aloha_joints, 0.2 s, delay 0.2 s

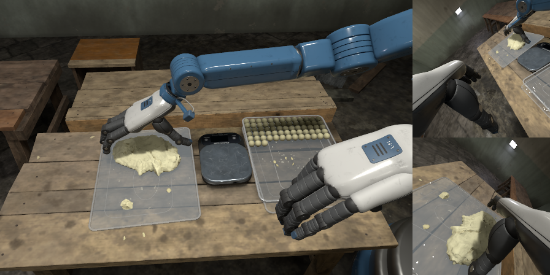R joints 48 25 -34 53 37 -52 6, 970 -369 30, 1 0 -100, 100 7 0, 136, tips 20 -52 149, 30 185 147, 5 185 148, -18 186 143, -44 180 115. L joints 72 27 -85 125 38 -99 91, 602 -19 237, 0 0 -100, -100 0 0, 136, tips 21 16 175, 30 -149 177, 6 -149 178, -18 -150 173, -40 -147 146. Torso joints 178. Camera 842 261 694, -5 -71 -70, -100 6 1
[1.263, 0.469, -1.482, 2.174, 0.660, -1.725, 1.589, 1.00, 0.021, 0.016, 0.175, 0.030, -0.149, 0.177, 0.006, -0.149, 0.178, -0.018, -0.150, 0.173, -0.040, -0.147, 0.146, 0.838, 0.439, -0.589, 0.918, 0.641, -0.914, 0.097, 1.00, 0.020, -0.052, 0.149, 0.030, 0.185, 0.147, 0.005, 0.185, 0.148, -0.018, 0.186, 0.143, -0.044, 0.180, 0.115, 0.178]

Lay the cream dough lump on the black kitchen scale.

[1.263, 0.469, -1.482, 2.174, 0.660, -1.725, 1.589, 1.00, 0.021, 0.016, 0.175, 0.030, -0.149, 0.177, 0.006, -0.149, 0.178, -0.018, -0.150, 0.173, -0.040, -0.147, 0.146, 0.835, 0.431, -0.590, 0.896, 0.640, -0.893, 0.089, 1.00, 0.021, -0.053, 0.148, 0.030, 0.185, 0.148, 0.005, 0.185, 0.148, -0.018, 0.186, 0.143, -0.044, 0.180, 0.115, 0.178]
